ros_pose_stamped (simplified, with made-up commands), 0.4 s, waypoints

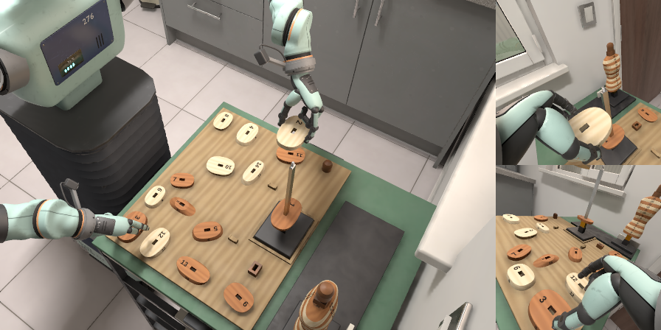R 364 -210 73, -15 42 -89, 94 35 1, 47, tips 13 -1 104, 12 79 106, 5 37 62. L 617 81 288, -7 -45 -89, -99 14 1, 36, tips 12 -5 105, 12 -69 105, 5 -38 52. Base. Camera 856 -448 983, -32 48 -82, 83 55 -1
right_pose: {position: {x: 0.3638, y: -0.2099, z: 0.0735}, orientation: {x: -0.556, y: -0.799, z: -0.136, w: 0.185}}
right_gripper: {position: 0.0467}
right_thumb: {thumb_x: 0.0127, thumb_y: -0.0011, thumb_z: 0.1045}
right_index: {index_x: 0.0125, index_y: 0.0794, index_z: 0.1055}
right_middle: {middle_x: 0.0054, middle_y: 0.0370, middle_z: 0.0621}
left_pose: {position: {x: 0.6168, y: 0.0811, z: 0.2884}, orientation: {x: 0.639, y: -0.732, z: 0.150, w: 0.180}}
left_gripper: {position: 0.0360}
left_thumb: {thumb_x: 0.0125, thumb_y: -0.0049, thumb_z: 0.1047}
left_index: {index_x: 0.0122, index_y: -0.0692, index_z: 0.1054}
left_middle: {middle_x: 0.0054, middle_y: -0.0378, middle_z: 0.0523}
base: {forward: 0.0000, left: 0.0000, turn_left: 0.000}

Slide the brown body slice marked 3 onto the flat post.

right_pose: {position: {x: 0.3368, y: -0.2256, z: 0.0677}, orientation: {x: -0.542, y: -0.808, z: -0.131, w: 0.191}}
right_gripper: {position: 0.0463}
right_thumb: {thumb_x: 0.0127, thumb_y: -0.0010, thumb_z: 0.1045}
right_index: {index_x: 0.0125, index_y: 0.0788, index_z: 0.1055}
right_middle: {middle_x: 0.0054, middle_y: 0.0368, middle_z: 0.0618}
left_pose: {position: {x: 0.6570, y: 0.0612, z: 0.3208}, orientation: {x: 0.645, y: -0.727, z: 0.156, w: 0.175}}
left_gripper: {position: 0.0209}
left_thumb: {thumb_x: 0.0135, thumb_y: -0.0223, thumb_z: 0.1037}
left_index: {index_x: 0.0138, index_y: -0.0534, index_z: 0.1033}
left_middle: {middle_x: 0.0054, middle_y: -0.0374, middle_z: 0.0529}
base: {forward: 0.0000, left: -0.0001, turn_left: 0.000}
